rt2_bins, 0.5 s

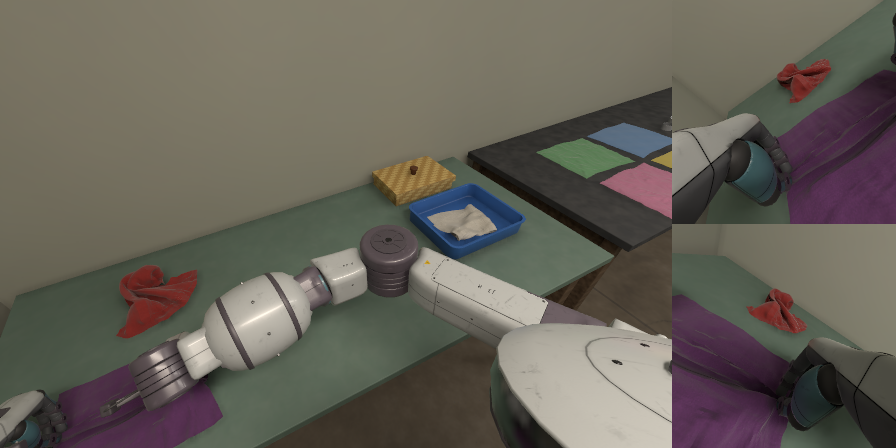R 728 333 46, -1 0 -100, 98 -21 -1, 0, tips 22 53 150, 30 71 153, 6 69 152. L 779 607 46, 0 0 -100, -98 21 0, 0, tips 23 -53 150, 29 -70 154, 6 -67 152. Base. Camera 242 221 773, 64 -41 -65, -57 -82 -5

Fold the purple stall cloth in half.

0 131 125 175 128 126 128 255 128 129 128 128 128 128 128 127 128 131 126 174 128 128 130 255 128 127 128 128 129 128 128 128 128 128 128 128
